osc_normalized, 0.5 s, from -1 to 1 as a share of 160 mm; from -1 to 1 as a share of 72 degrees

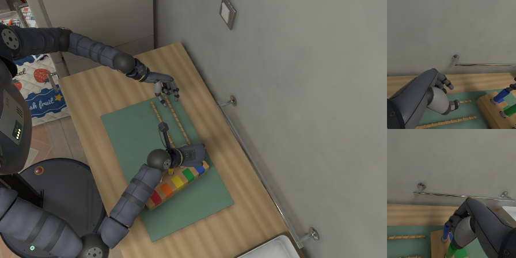R 655 -30 173, 16 46 -87, 99 -6 15, 0, tips 21 44 80, 18 46 124, 6 44 75, -10 40 66, -22 39 59. L 586 168 181, 30 -62 -73, -89 -45 1, 17, tips 15 -24 125, 15 -69 126, 7 -43 74, -10 -40 66, -22 -39 60. Base. Camera 491 -528 1302, 13 45 -88, 99 -12 9

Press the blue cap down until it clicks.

[-0.201, -0.422, 0.387, 0.094, 0.050, 0.006, 1.00, 0.000, 0.000, 0.000, 0.005, -0.014, -0.002, 0.000, 0.000, 0.000, 0.000, 0.000, 0.000, 0.000, 0.000, 0.000, 0.000, 0.000, 0.000, 0.000, 0.000, 0.000, 0.65, 0.000, 0.000, 0.000, 0.000, 0.000, 0.000, 0.000, 0.000, 0.000, 0.000, 0.000, 0.000, 0.000, 0.000, 0.000, 0.000, 0.000, 0.000]
